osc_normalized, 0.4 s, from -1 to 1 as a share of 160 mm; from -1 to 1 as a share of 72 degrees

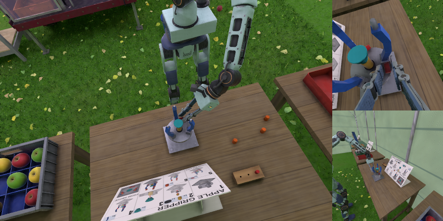R 570 -171 968, 0 -67 -74, -100 0 0, 24. Base. Camera 958 -258 1725, -51 2 -86, 23 97 -12

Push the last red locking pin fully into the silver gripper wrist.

[0.046, 0.306, 0.133, 0.062, -0.082, -0.042, 0.65, 0.000, 0.000, 0.000]
